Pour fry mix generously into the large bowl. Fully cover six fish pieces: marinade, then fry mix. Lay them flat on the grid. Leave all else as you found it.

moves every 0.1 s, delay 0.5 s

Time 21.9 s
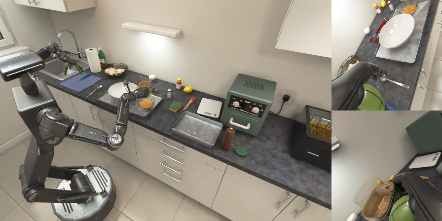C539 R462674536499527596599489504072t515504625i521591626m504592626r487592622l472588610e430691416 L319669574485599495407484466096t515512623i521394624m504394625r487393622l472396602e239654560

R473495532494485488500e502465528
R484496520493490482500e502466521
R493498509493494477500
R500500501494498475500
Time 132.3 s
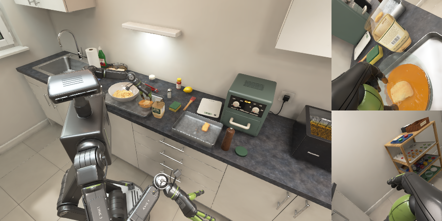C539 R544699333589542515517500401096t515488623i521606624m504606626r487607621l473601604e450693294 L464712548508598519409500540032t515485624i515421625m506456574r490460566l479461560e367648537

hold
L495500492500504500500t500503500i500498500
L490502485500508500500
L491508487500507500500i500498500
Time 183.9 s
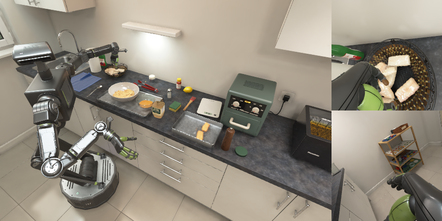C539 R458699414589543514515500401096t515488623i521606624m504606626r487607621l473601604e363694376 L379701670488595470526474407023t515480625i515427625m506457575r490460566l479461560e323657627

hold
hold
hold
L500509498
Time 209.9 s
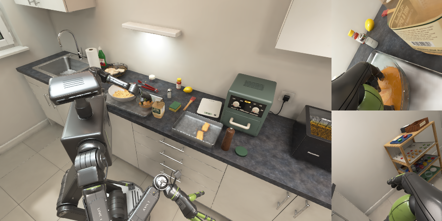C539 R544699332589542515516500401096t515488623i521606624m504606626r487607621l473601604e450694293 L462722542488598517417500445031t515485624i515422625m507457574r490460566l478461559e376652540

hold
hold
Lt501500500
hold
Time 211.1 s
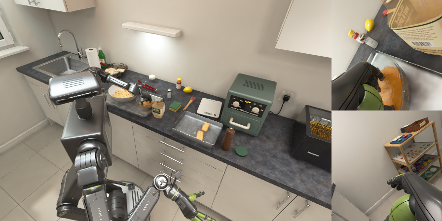C539 R544699332589542515516500401096t515488623i521606624m504606626r487607621l473601604e450694293 L462722542489598517417500445031t515485624i515422626m507457574r490460566l478461559e376652540

hold
hold
hold
hold
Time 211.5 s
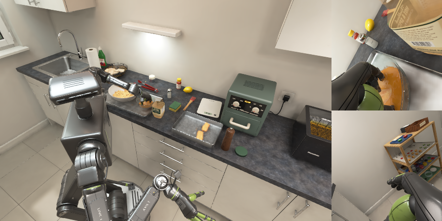C539 R544699332589542515516500401096t515488623i521606624m504606626r487607621l473601604e450694293 L462722542489598517417500445031t515485624i515422626m507457574r490460566l478461559e376652540

hold
hold
hold
hold
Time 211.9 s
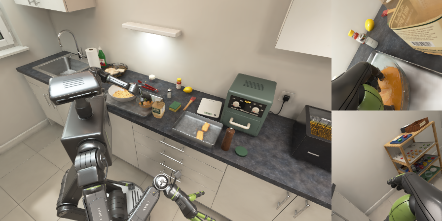C539 R544699332589542515516500401096t515488623i521606624m504606626r487607621l473601604e450694293 L462722542489598517417500445031t515485624i515422626m507457574r490460566l478461559e376652540

hold
hold
hold
hold
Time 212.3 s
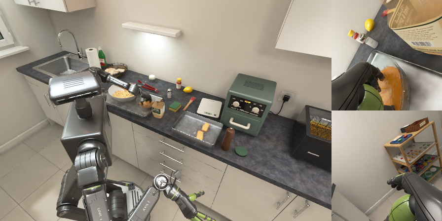C539 R544699332589542515516500401096t515488623i521606624m504606626r487607621l473601604e450694293 L462722542489598517417500445031t515485624i515422626m507457574r490460566l478461559e376652540

L500501500t500495500i500506500
L500503500t500488500i500513500
L500504500i500513500
L500505500t501488500i501507500
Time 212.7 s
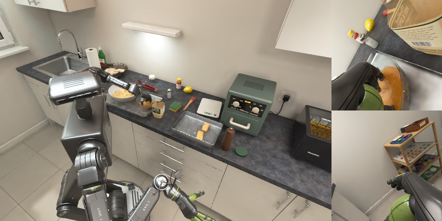C539 R544699332589542515516500401096t515488623i521606624m504606626r487607621l473601604e450694293 L462722542489598517417500445031t515485624i515422626m507457574r490460566l478461559e376652540

L499506501t501496499i501507498
Lt502491498i502512497m500500498r500500498l501500498
L499506501t502487497i502517496m500500497r500500497
Lm500500497l501499497
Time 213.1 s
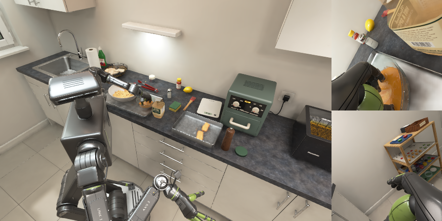C539 R544699332589542515516500401096t515488623i521606624m504606626r487607621l473601604e450694293 L462722542489598517417500445023t514480625i514428626m507457574r490460566l478461559e376652540

Lm500500497r500500497
L499504501t503488498m500500497r500500497l501499498
L499496501m500500497l500500498
L499487501t503488497m500500497r500500497l500500498
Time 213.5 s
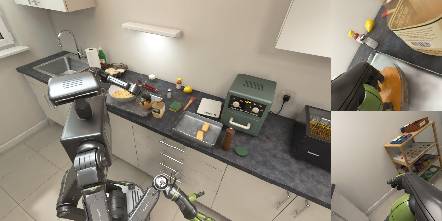C539 R544699331589542515516500401096t515488623i521606624m504606626r487607621l473601604e450694293 L462722542489598517417500445016t513476624i515434625m507457573r490460565l479461558e376652540

L499476500i502510497m500500497l500500498
L499470499t501492498i501507498m500500497r500499497l500499498
L498466498t501492498i501508498m500500497l500499498
L497464499t501491498i501509497m500500497r500499498l500499498
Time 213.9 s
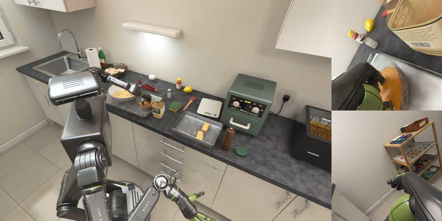C539 R544699332589542515516500401096t515488623i521606624m504606626r487607621l473601604e450694293 L462722542488598517417500445011t513474624i516439625m507457569r490460561l479460556e376652540

L492460505500499500500t501489498i502511497m500499498r500499498
L484459511500498500500l500499499e481499492
L471470519500497500500m500499499r500499499e471500486
L460484526500495500500t501489497i501511496r499498499
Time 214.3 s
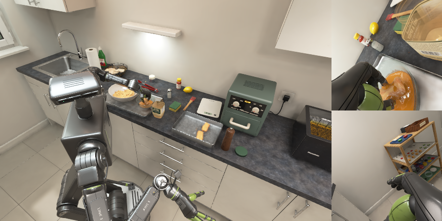C539 R544699332589542515516500401096t515488623i521606624m504606626r487607621l473601604e450694293 L462712542489598517417500445009t515472624i516439625m507457566r490459558l478459553e374651539

L455494530500494500500
L455500530500494500500t501489497
L456500530500494500500t501491498i502509498
L456500530500494500500t501495499i501505499e471500474
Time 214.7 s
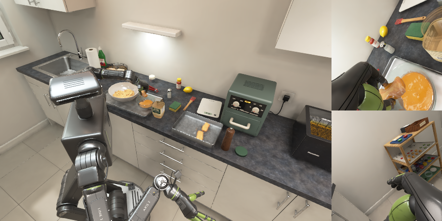C539 R544699332589543515516500401096t515488623i521606624m504606626r487607621l473601604e450695293 L459697544488598517418500443009t515471624i516439625m507456563r490458556l478459551e368650537

L455500531500494500500t500495499m499500501r500501501l501501501e476503476
L457502530500495500500t500494499i500507498r500501502
L462511526501495500500t500495499i500506499m500500502
L469522522501496501500t501493499i501507499m500500502r500500502l500500501
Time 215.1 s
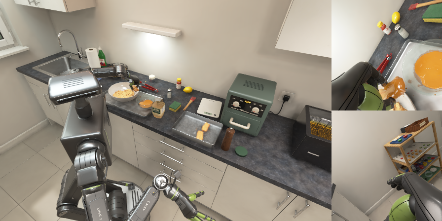C539 R544699332589542515516500401096t515488623i521606624m504606626r487607621l473601604e450694293 L437693559487598516423500436008t515471624i516440624m507455563r490457555l478458551e351648526

L480533514500498501500i501508498r500500501
L491540507500499500500t500494499i501507498m500500502e497510498
L500538500r500500501l501501501e501512502
L507532495m500500502r500501502e502511504
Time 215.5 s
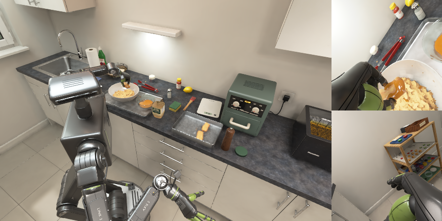C539 R544699332589542515516500401096t515488623i521606624m504606626r487607621l473601604e450694293 L418694572486598515429500430011t515473624i515438625m506456563r490458557l478459552e340649516

L511524489i501506499m500500502l501501502
L515516486t500495499i501505499m500500502r500501502
L516510485t500496499m500501503r500500502l500500502
L515503486i500505499r500500502l500500502
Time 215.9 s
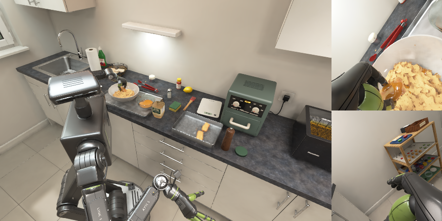C539 R544698332589542515516500401096t515488623i521606624m504606626r487607621l473601604e450694293 L410710578485598514431500428011t515473625i515438626m506456566r490458558l478459553e337651512

L510500491m500500503r500500502
Lr500501502l501501502
Lt501496500i501505499m500500502
hold
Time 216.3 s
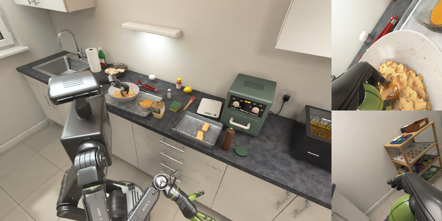C539 R544699332589542515516500401096t515488623i521606624m504606626r487607621l473601604e450694293 L415720573485598514431500428011t515473625i515437626m507456568r490459560l479460555e339655515

Lr500500501
Lt500495499m500500501l500500501
L501500500
Lr500500501
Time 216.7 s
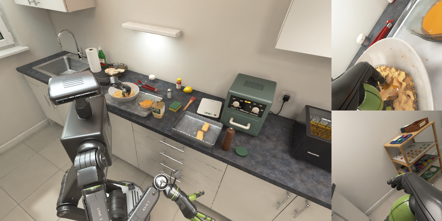C539 R544699332589542515516500401096t515488623i521606624m504606626r487607621l473601604e450694293 L418720570485598514431500428012t515473625i515436626m507456571r490459563l479461557e340656516

hold
hold
hold
hold
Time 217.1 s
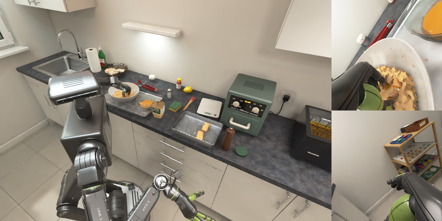C539 R544699332589542515516500401096t515488623i521606624m504606626r487607621l473601604e450694293 L418720570485598514431500428012t515474625i515436627m507457572r490460564l479461558e340656516

hold
Lt500499499i500500499m500500501
Lt501505499i500492499r500500501l500500501
Lt501508499i500488499m499500502
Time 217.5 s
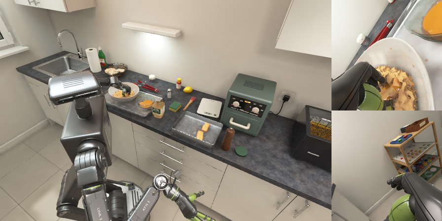C539 R544699332589542515516500401096t515488623i521606624m504606626r487607621l473601604e450694293 L418720570485598514431500428012t515474625i515436627m507457572r490460565l479461558e340656516

L501499499t501508500i500489499r500500501
Lt500505500
Li500498500
L501500500
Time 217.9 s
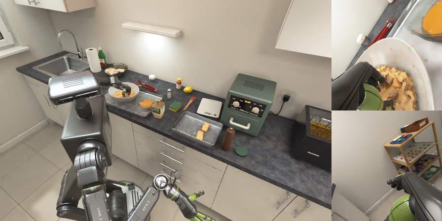C539 R544699332589542515516500401096t515488623i521606624m504606626r487607621l473601604e450694293 L418720570485598514431500428014t514475625i515435626m507457573r490460565l479461559e340656516

hold
hold
hold
L502498498
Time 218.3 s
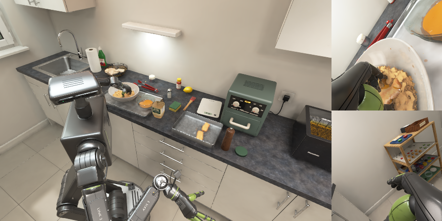C539 R544699332589542515516500401096t515488623i521606624m504606626r487607621l473601604e450694293 L418720570485598514431500428027t515482624i515423625m506457574r490460566l478461559e340656516

L504498496
L506500494
L507503494
L506505495
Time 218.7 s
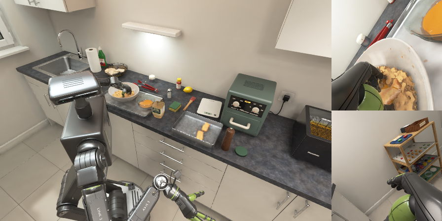C539 R544699332589542515516500401096t515488623i521606624m504606626r487607621l473601604e450694293 L418721570485598514431500428027t515482624i515424625m506457574r490460566l478461559e340656516

L504506496
hold
Lt504500501
hold
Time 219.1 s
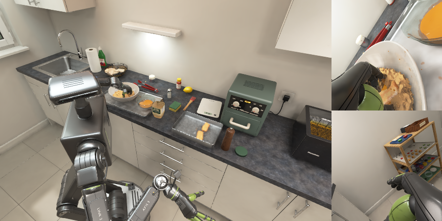C539 R544699332589542515516500401096t515488623i521606624m504606626r487607621l473601604e450694293 L420721568485598515431500428027t515483624i515424625m506457574r490460566l478461559e341656517

Lt505500501
Lt506500500
Lt507500500
Li500501500
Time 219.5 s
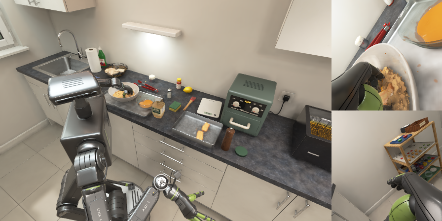C539 R544699332589542515516500401096t515488623i521606624m504606626r487607621l473601604e450694293 L421721567485598515431501428028t512483624i515423625m506457574r490460566l478461559e342657518

Lt507499501
Lt503488500i500512500
L500504500
Lt502497500i500502500
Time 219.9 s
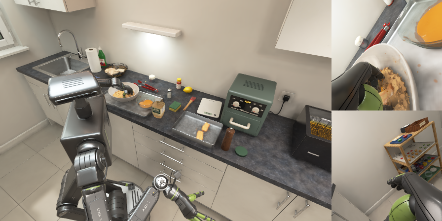C539 R544699332589542515516500401096t515488623i521606624m504606626r487607621l473601604e450694293 L422721567485598515431501428028t512483624i515423625m506457574r490460566l478461559e342657518

Lt502492499i501507499m500500499r500500499l501500499
L500504500t503487497i502512497m501500497r500500497l501500497
Lt503485497i502514497
Lm500500497r500500497
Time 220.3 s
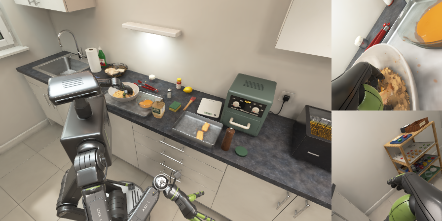C539 R544699331589542515516500401096t515488623i521606624m504606626r487607621l473601604e450694293 L422721567485598515431500428024t513481625i515428626m506457574r490460566l478461559e342656518

L499503500m500500497r500500497l501499497
Lm500500497
Li501510497m500500497r500500497
Lt501492498m500500497r500499497l500500498
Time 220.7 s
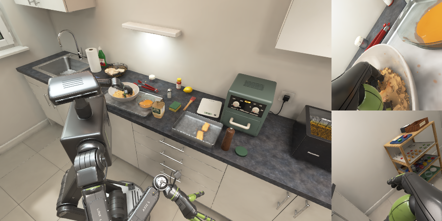C539 R544699332589542515516500401096t515488623i521606624m504606626r487607621l473601604e450694293 L422721567485598515431501428014t514474624i515433625m506457572r490460564l479461558e342656518

Lm500500497l500500498
Li501510498m500500497r500499497l500500498
L499497500501500503500t501495500i501507499m500500497l500499498
L500485499505500507500t501497500i501505499m500499498r499499498
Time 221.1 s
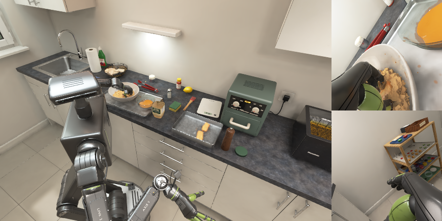C539 R544699332589542515516500401096t515488623i521606624m504606626r487607621l473601604e450694293 L422721567486598515431501428009t515470623i516434625m507457569r490460561l479460555e342657518

L502473497509500509500t501499500i501503499e505497505
Re500501500 L504466496510500511500i500502500m500499502r500499502l500500502e508496508
L504464496509500510500m500500504r500500503l500500503e510493509
L503465496505500506500t500497500r500501504e506495505
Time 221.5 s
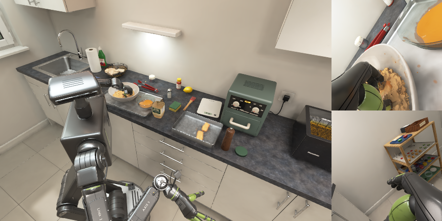C539 R544699332589542515516500401096t515488623i521606624m504606626r487607621l473601604e450694293 L422721567485598515431500428008t514469623i515435625m507457565r490459557l479460552e342657518

Re500499499 L500471498498500499500m500500503l501501502e498500498
L499481500490500489500m500500502l501501502e489507490
L497491503483500482500i500505499r500500501e485511484
L496499505480500478500e484514482
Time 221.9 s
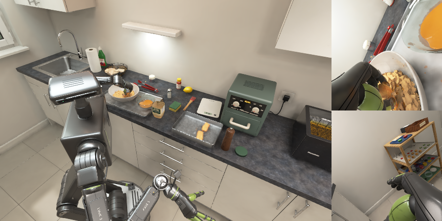C539 R544699332589542515516500401096t515488623i521606624m504606626r487607621l473601604e450695293 L422709566472592527431500428012t515472624i515434625m507456565r490458557l478459552e344655520

L493506507479500477500t500497499m500500501r500500501e487518483
L490512510481500479500e491523486
L487516513486500484500e495520490
L484519515493500492500
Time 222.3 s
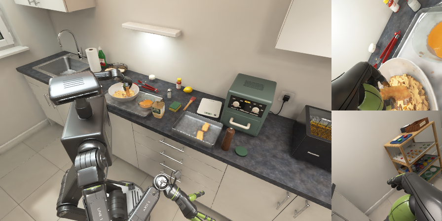C539 R544699332589542515516500401096t515488623i521606624m504606626r487607621l473601604e450694293 L423699566479596520431500428012t515472624i515433626m507456568r490459561l479460555e343655519

L482519517
L481519518501500501500
L481518518505500505500
L484516515510500511500i501504499
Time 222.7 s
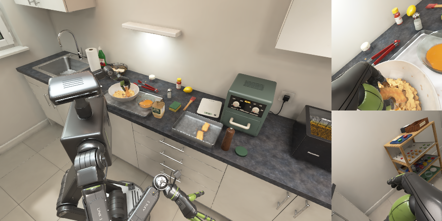C539 R544699332589542515516500401096t515488623i521606624m504606626r487607621l473601604e450694293 L421702568507599493431500428011t515471624i515434626m507456569r490459562l479460556e338663512

L488514511513500514500
L493512507513499514500
L498510503512499513500t500499500e501496502
L502509499510500511500t500498501i500502501m499500505r500501504l500501504
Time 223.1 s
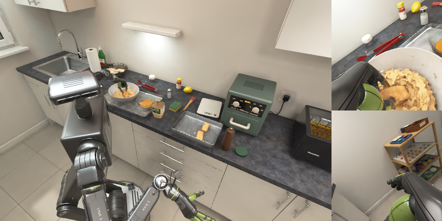C539 R544699332589542515516500401096t515488623i521606624m504606626r487607621l473601604e450694293 L412712576513598488431500428011t515471624i515434626m507456569r490459562l479460556e337667511

L503507498507500507500
L501505498503500504500t500501500i499499500
Lt501496499i500504499m500500499r500499500l500499500
Lt501495499r500499498l500499498
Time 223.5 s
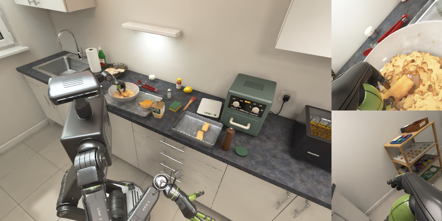C539 R544699332589542515516500401096t515488623i521606624m504606626r487607621l473601604e450694293 L406718582494600506431500428007t515469624i516437625m507456569r490459562l479460556e337664511

Lm500500497
Lr500500498l501500498
Lm500500498r500500498
hold
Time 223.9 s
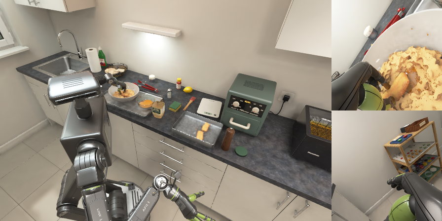C539 R544699331589542515516500401096t515488623i521606624m504606626r487607621l473601604e450694293 L407719581485598515431501428007t514469624i515437626m506456574r490460565l479461559e337663512

Ll500500499
hold
hold
hold
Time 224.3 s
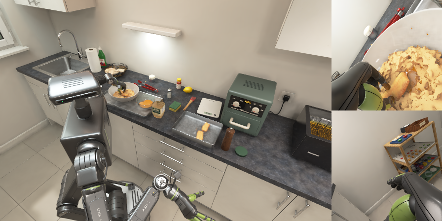C539 R544699332589542515516500401096t515488623i521606624m504606626r487607621l473601604e450694293 L407719581485598515431500428005t514468624i515439625m506456571r490459563l479460557e337663512

hold
hold
hold
hold
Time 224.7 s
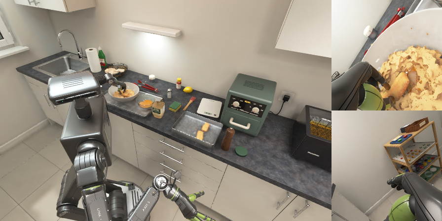C539 R544699332589542515516500401096t515488623i521606624m504606626r487607621l473601604e450694293 L407719581485598515431500428005t514468624i515439625m506456570r490459562l479461556e337663512

hold
hold
hold
hold
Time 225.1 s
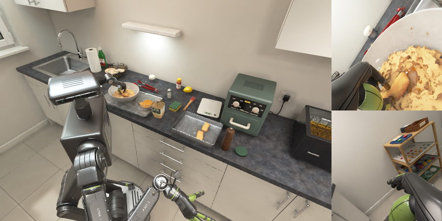C539 R544699332589542515516500401096t515488623i521606624m504606626r487607621l473601604e450694293 L407719581485598515431500428005t514468624i515439625m506456570r490459562l479461556e337663512

hold
hold
hold
hold
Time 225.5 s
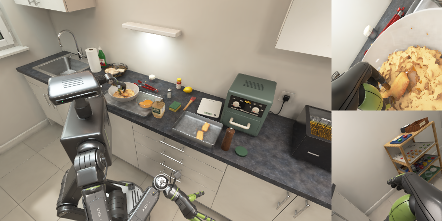C539 R544699332589542515516500401096t515488623i521606624m504606626r487607621l473601604e450694293 L407719581485598515431500428005t514468624i515439625m506456570r490459562l479461556e337663512

hold
hold
hold
hold
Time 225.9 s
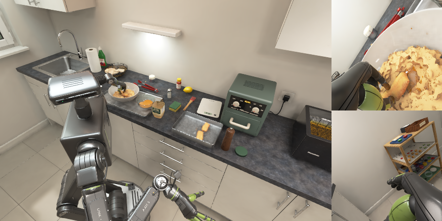C539 R544699332589542515516500401096t515488623i521606624m504606626r487607621l473601604e450694293 L407719581485598515431500428005t514468624i515439625m506456570r490459562l479461556e337663512

hold
hold
hold
hold
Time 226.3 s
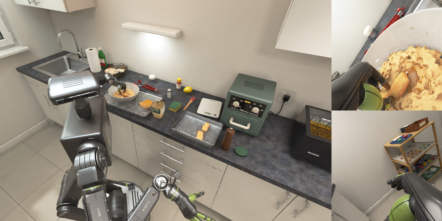C539 R544699332589542515516500401096t515488623i521606624m504606626r487607621l473601604e450694293 L407719581485598515431500428005t514468624i515439625m506456570r490459562l479461556e337663512

hold
hold
hold
hold
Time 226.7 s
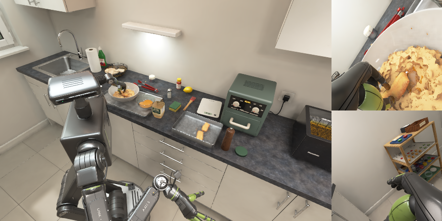C539 R544699332589542515516500401096t515488623i521606624m504606626r487607621l473601604e450694293 L407719581485598515431500428005t514468624i515439625m506456570r490459562l479461556e337663512

hold
hold
hold
hold
